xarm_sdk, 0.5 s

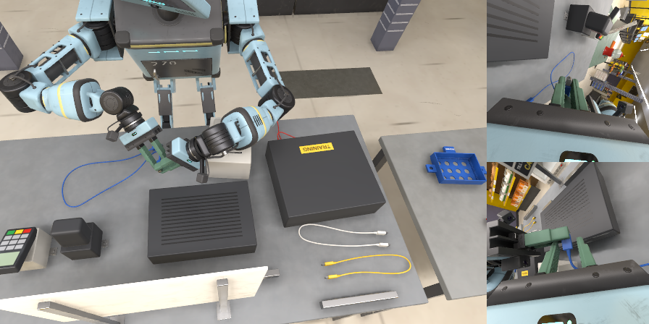R 577 -52 196, 62 47 -63, 2 -81 -58, 34. L 600 -47 198, 2 -81 -58, 1 -58 81, 12. Base. Camera 1089 99 1012, -51 10 -85, 12 99 5
right.set_servo_cartesian([576.9, -52.2, 196.1, -137.1, -31.2, -24.1])
right.set_gripper_position(263)
left.set_servo_cartesian([600.1, -47.3, 198.2, 125.5, -0.2, 1.0])
left.set_gripper_position(92)
base.move(0.0, 0.0, 0.0)

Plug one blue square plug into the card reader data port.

right.set_servo_cartesian([576.7, -52.5, 196.5, -137.0, -31.2, -24.1])
right.set_gripper_position(0)
left.set_servo_cartesian([600.0, -47.4, 198.2, 125.5, -0.2, 1.0])
left.set_gripper_position(0)
base.move(-0.2, 0.0, 0.0)
